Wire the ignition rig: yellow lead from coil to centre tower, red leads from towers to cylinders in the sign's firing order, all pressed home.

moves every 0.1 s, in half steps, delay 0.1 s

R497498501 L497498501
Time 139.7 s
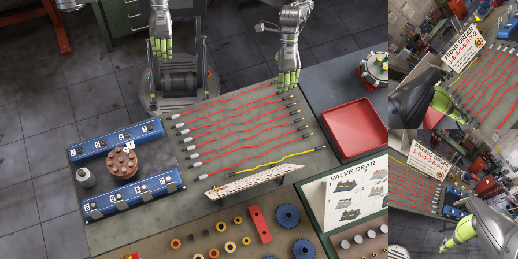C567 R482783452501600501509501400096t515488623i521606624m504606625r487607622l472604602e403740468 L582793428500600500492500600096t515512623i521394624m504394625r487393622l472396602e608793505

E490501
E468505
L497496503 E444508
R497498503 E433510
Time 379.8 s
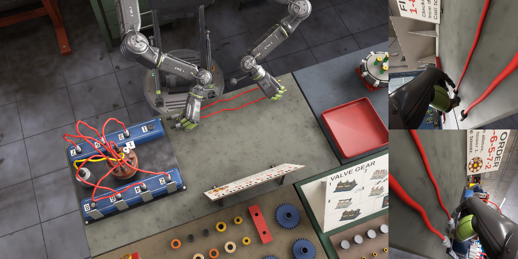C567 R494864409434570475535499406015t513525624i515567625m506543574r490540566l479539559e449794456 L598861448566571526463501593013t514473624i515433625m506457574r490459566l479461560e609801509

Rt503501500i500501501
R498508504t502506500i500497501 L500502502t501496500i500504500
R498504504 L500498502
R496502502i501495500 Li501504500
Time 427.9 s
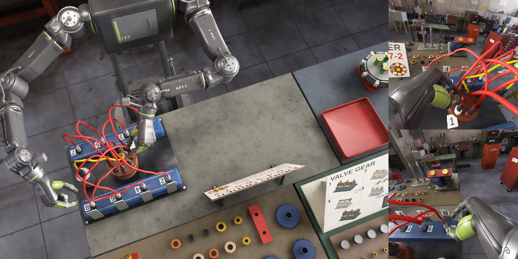C567 R404824322565575511513503401012t515528624i515566625m506545573r490541565l478540559e344793412 L450820364441574467452500588002t515465624i516440626m507455563r490457556l478459551e535797436

R476492525490470514500m500499501
R476494525490468514500
R475498527490468516500
R475500527490470516500
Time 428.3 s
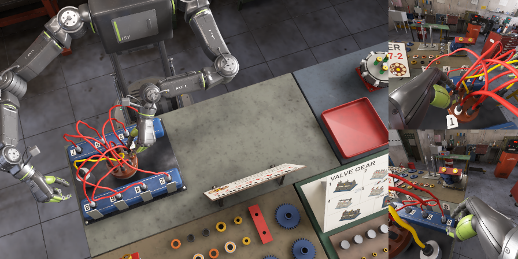C567 R397823327553583519536499407012t515528624i515566625m506544574r490540566l479539559e343792412 L450820363441574467452500588002t515465624i516440626m507455563r490457556l478459551e534797436

R475500527490470516500
R476500525490468514500
R476500525490468514500
R477502527490470516500
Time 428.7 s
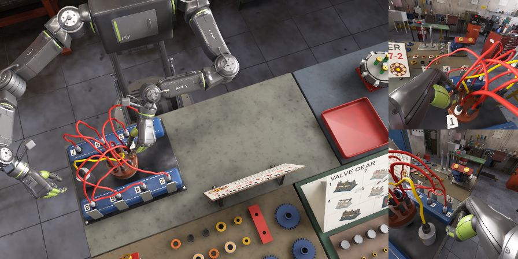C567 R391824332538590523556497417012t515528624i515566625m506544574r490540566l479539559e343791413 L450820363441574467452500588002t515465624i516440626m507455563r490457556l478459551e535797436

R475502527490470516500
R478500526490472514500
R488498518494482509500
hold
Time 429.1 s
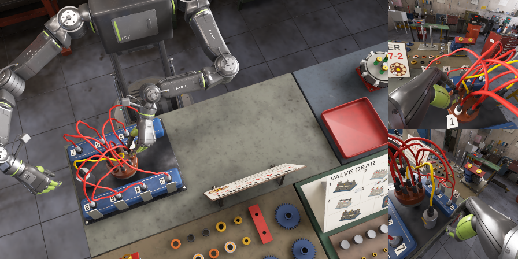C567 R385825337523595523573499432012t515528624i515566625m506544574r490540566l479539559e342790413 L450820363441574467452500588002t515465624i516440626m507455563r490457556l478459551e535797436

hold
hold
L502502500
L500506500
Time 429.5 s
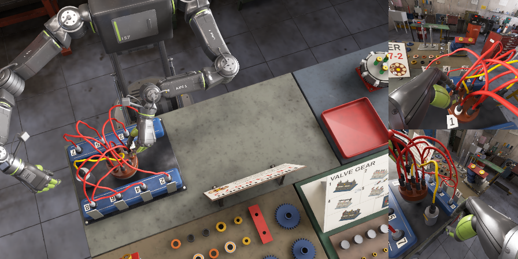C567 R385825337521595523575500434012t515528624i515566625m506544574r490540566l479539559e342790413 L450820363441574467452500587002t515465624i516440626m507455563r490457556l478459551e535797436

L500508500
L501508502
L501508502
L501508504
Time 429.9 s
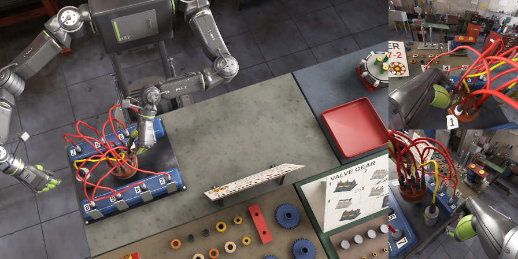C567 R385825337521595523575500434012t515528624i515566625m506544574r490540566l479539559e342790413 L450822363441574467452500587002t515465624i516440626m507455563r490457556l478459551e534798437

L501506504
L501504502
L501504502
L501506502
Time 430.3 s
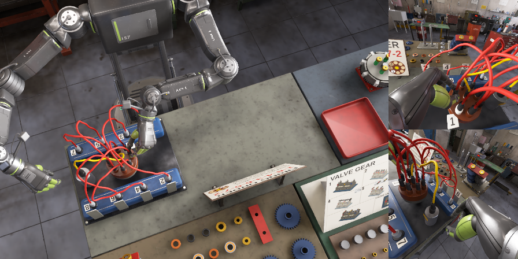C567 R385825337521595523575500434012t515528624i515566625m506544574r490540566l479539559e342790413 L450824363441574467452500588002t515465624i516440626m507455563r490457556l478459551e534799437

L501502504
Lt502488496i502510497
L501498502t502486495i502513496
Lt501489496i501511497
